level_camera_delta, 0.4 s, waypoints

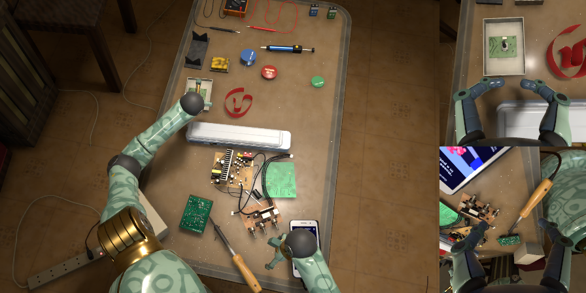R 127 1044 214, -22 97 10, -45 -1 -89, 61, tips 0 -37 96, 0 36 97. L -68 1100 685, 6 83 56, 98 5 -19, 16, tips 0 14 84, 0 -14 85. Camera 1175, 0 90 43, 100 1 0

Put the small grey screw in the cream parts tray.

R503499496500500499500t500500500i500500500 L513502400481519510499t500500500i500500499
